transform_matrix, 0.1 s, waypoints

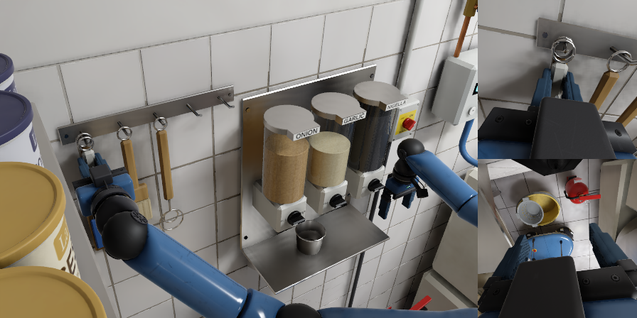R 683 -215 1011, 0 0 -100, 0 -100 0, 94. L 756 650 1447, 100 0 0, 0 -100 0, 21. Camera 14 743 1947, 71 -41 -58, -49 -87 0
right matrix: 1.000 0.000 -0.001 0.683 0.000 -1.000 0.000 -0.215 -0.001 0.000 -1.000 1.011; gripper: 0.094
left matrix: 0.003 -0.001 1.000 0.756 -0.001 -1.000 -0.001 0.650 1.000 -0.001 -0.003 1.447; gripper: 0.021

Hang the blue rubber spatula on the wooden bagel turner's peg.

right matrix: 1.000 0.000 0.000 0.682 0.000 -1.000 0.000 -0.216 0.000 0.000 -1.000 1.011
left matrix: 0.001 0.003 1.000 0.757 0.001 -1.000 0.003 0.651 1.000 0.001 -0.001 1.448; gripper: 0.050
